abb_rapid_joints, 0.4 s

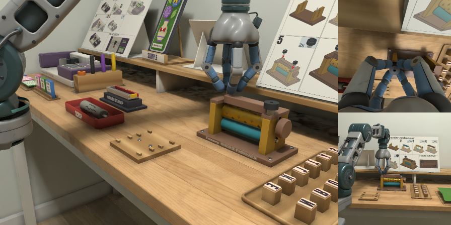R joints 22 -1 37 59 0 83 111, 656 -238 120, 0 0 -100, -68 -74 0, 22, tips 0 -21 156, 20 0 157, 0 20 156, -20 0 157. Torso joints 482. Base. Camera 87 -639 280, 65 69 -32, 73 -69 1
MoveAbsJ [22.4,-0.8,37.4,59.5,-0.3,83.1,111.2], vmax, fine, tool0;
g_MoveTo 22.1;
Set_thumb [0.0,-21.1,156.3];
Set_index [20.5,0.0,156.6];
Set_middle [0.0,20.0,156.1];
Set_ring [-20.3,0.0,156.6];
Set_torso [481.8];
Set_base [0.0,0.0,0.0];

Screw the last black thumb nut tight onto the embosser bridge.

MoveAbsJ [16.3,6.7,38.0,58.5,3.2,83.4,152.2], vmax, fine, tool0;
g_MoveTo 8.2;
Set_thumb [0.0,-19.1,155.3];
Set_index [15.4,-1.0,154.6];
Set_middle [0.0,16.0,155.1];
Set_ring [-15.3,-1.0,154.7];
